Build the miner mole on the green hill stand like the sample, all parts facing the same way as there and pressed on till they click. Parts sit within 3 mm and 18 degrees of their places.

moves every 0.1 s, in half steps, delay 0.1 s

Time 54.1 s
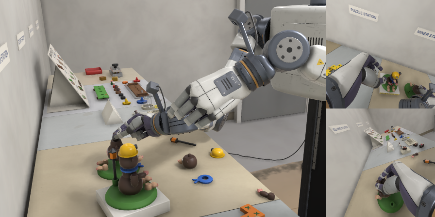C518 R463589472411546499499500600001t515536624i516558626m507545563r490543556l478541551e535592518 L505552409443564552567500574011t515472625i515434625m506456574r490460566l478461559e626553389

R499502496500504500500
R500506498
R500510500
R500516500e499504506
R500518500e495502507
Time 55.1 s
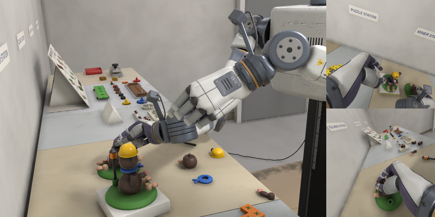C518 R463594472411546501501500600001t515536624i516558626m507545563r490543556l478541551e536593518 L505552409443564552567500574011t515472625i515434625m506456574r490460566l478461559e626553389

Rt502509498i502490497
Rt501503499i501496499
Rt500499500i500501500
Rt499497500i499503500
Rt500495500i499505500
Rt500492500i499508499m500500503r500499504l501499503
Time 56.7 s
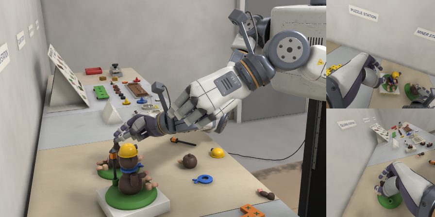C518 R464589469412546486484500599013t515527624i515567626m507543574r490540566l479539559e537595522 L505552409443564552567500574011t515472625i515434625m506456574r490460566l478461559e626553389

Rl500500501
R500500498
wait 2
R500504498
R500508498
R500512498
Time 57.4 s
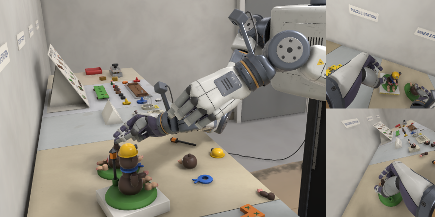C518 R464589468413546482480500598013t515527624i515567626m507543574r490540566l479539560e538596523 L505552409443564552567500574011t515472625i515434625m506456574r490460566l478461559e626552389

R500512500
R500512500
R500512500
R500512500
R500514500
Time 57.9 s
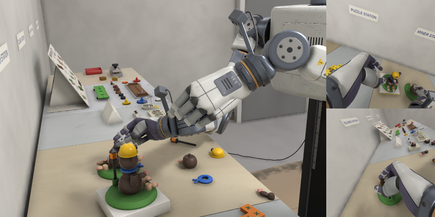C518 R464592467413545482480500598013t515527624i516567626m507543574r490540566l479539560e538597523 L505552409443564552567500574011t515472625i515434625m506456574r490460566l478461559e626552389

R498516500
R498518498i498500499
R500516498
R502516498499498496500
R499514496
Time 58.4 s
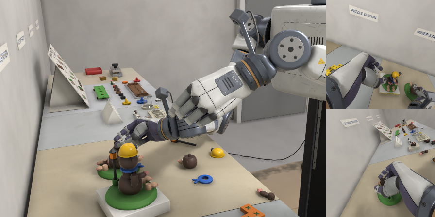C518 R464592468412544483480500598013t515527624i517567625m507543574r490540566l479539560e539597523 L506552409443564552567500574011t515472625i515434625m506456574r490460566l478461559e626552389

R497514494i497499500
R495514497
R492516499i497498500
R494516503i497497500
R497518505
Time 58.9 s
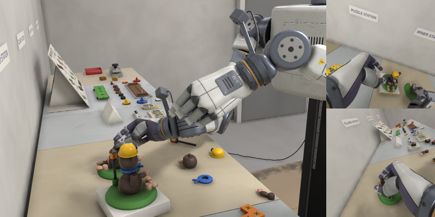C518 R464592467412544482480500598013t515527624i515567625m507543574r490540566l479539560e539597523 L506552409443564552567500574011t515472625i515434625m506456574r490460566l478461559e626552389

R498518500
R502516498
R501504496
R501492496i497501500
R501476496
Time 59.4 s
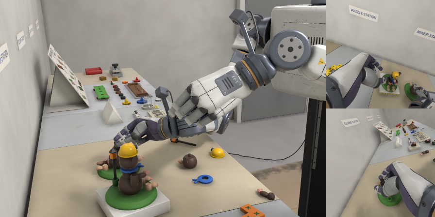C518 R464592468412545482480499598012t515527624i515565626m507543574r490540566l479539560e539597524 L506552409443564552567500574011t515472625i515434625m506456574r490460566l478461559e626552389

R500462498
R500468500i500500499
hold
hold
Ri500501500
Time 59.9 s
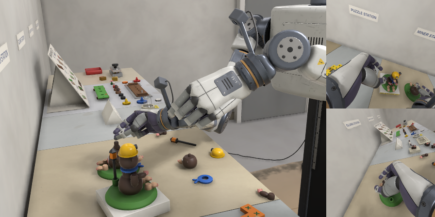C518 R464586467413546482479500598012t515527624i515566625m507543574r490540566l479539560e538596522 L506552409443564552567500574011t515472625i515434625m506456574r490460566l478461559e626552389

hold
R500496500 L500496500
R500482500e494480503 L500482500e502478498
R500464500e494462503 L500464500e502458498
R500448502e496450501 L500448500e502446498
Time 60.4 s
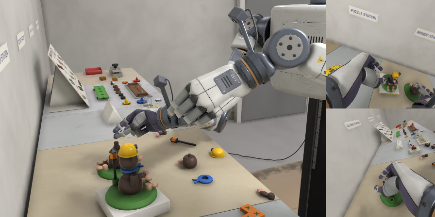C518 R464584467413546482480500598013t515527624i515566625m507543574r490540566l479539560e537595522 L505550409443564552567500574011t515472625i515434625m506456574r490460566l478461559e626551389

R502448502e500452498 L502446502e500450500
R500454500e500454500 L500454500e500454500
R500468498e502460502 L500468500e502464500
hold
L500498500
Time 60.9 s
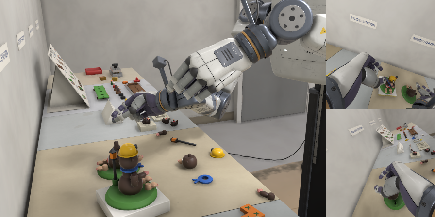C518 R464573467413546482480500598013t515527624i515566625m507543574r490540566l479539560e537583522 L505539409443564552567500574011t515472625i515434625m506456574r490460566l478461559e626539389

hold
hold
hold
R510488498500492498500t500498500i500503501
R519478495501482494500
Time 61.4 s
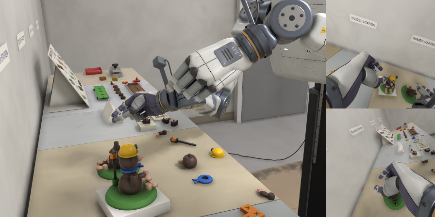C518 R464574467413546482479500598013t515527624i515566625m507543574r490540566l479539560e537583522 L505539409443564552567500574011t515472625i515434625m506456574r490460566l478461559e626539389

R531480493502472489500i500502500
R535490490506464487500
R541502489506460487500
R545506489506460487500
R550510486508460487500e508518535
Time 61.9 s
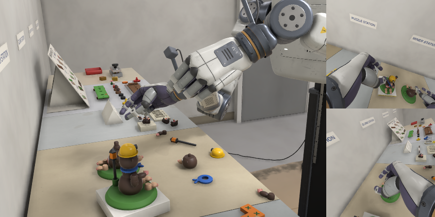C518 R472571464425554462454500589016t515525624i515569625m507543574r490540566l479539560e538586528 L505539409443564552567500574011t515472625i515434625m506456574r490460566l478461559e626539389

R552510483510460488500e505514532
R554512481510460488500e507514529
R556516481510460488500e508514527
R557516479510460488500
R561518478511460490500
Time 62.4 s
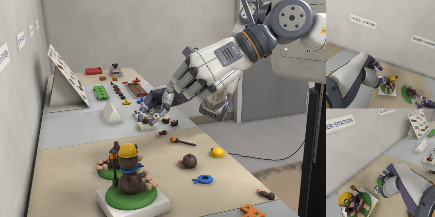C518 R485574460445564446430500571016t515525624i515569625m507543574r490540566l479539560e540590536 L505539409443564552567500574011t515472625i515434625m506456574r490460566l478461559e626539389

R563518478513460492500
R563520478513460492500
R563520476513460492500e501504516
R563520476513460492500
R563520476513460494500
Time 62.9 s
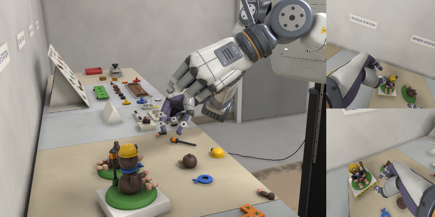C518 R503580453472574439409500541016t515525624i515569625m507543574r490540566l479539560e542593540 L505539409443564552567500574011t515472625i515434625m506456574r490460566l478461559e626539389

R565522475515460495500
R565522473516458497500
R563522474516460497500
R561522474514460498500e492496501
R563522474514460500500
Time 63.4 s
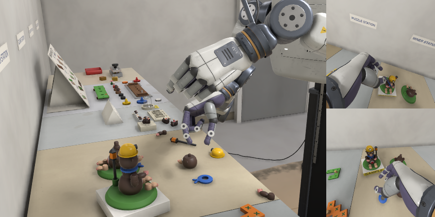C518 R519585447495582443400500508016t515525624i515569625m507543574r490540566l479539560e543593542 L505539409443564552567500574011t515472625i515434625m506456574r490460566l478461559e626539389

R561522474514458502500
R561522474514460502500
R559520474516460501500
R557520477514460502500
R553520477515460504500
